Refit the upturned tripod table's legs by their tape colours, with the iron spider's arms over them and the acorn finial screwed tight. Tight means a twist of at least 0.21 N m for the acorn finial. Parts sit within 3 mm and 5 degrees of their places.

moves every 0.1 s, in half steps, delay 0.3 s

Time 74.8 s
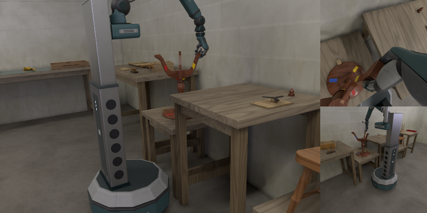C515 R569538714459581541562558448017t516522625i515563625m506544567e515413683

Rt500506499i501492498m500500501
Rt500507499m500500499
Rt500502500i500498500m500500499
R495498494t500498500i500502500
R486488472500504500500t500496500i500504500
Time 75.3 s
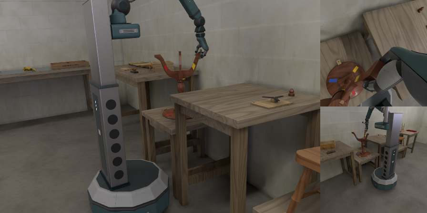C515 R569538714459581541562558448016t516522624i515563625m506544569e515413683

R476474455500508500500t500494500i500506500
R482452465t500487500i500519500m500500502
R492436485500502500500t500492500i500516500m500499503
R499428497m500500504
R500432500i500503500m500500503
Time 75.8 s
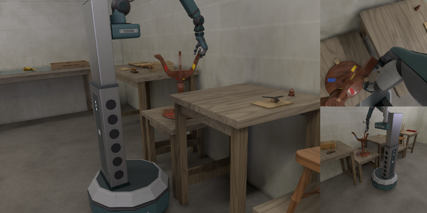C515 R566534708460581543561558446024t515517624i515569625m506544569e512406679

R500456500500500500500m500501502
R500484500
Rm500500501
hold
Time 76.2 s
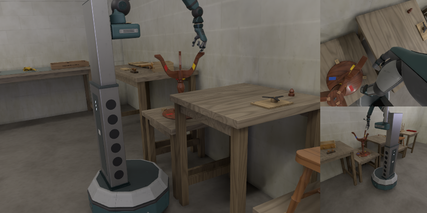C515 R565520707461581543561558446037t515510624i515583625m506543573e506398677

R504500501
R520500509
R545500518
R570500530
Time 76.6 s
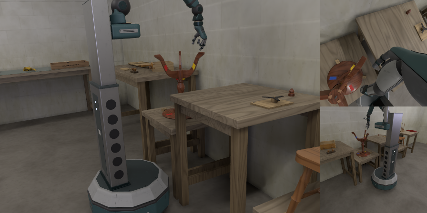C515 R565520707461581543561558446038t516510624i515583625m506543574e506398677

R589500538500498500500
R596500541
R594502540
R583502537
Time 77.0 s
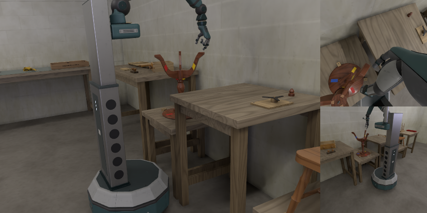C515 R576519712460581543561558446038t516510624i515583625m506543574e513407680

R570500530
R554498523501500498500
R538498518
R522498511
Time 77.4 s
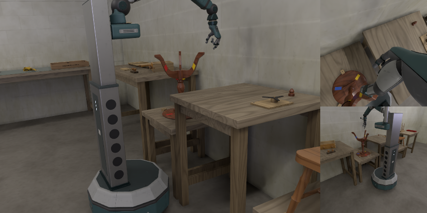C515 R595520720460581543561558446038t516510624i515583625m506543574e521426683

hold
hold
hold
R500504500
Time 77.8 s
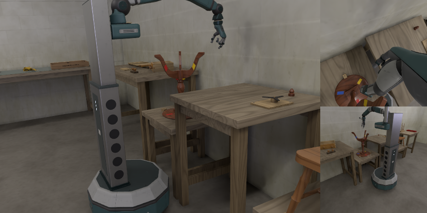C515 R602520723460581543561558446038t516510624i515583625m506543574e523434684

R500512500e500512500
R500524500e500524500
R500536500e500536500
R500546500e500542500
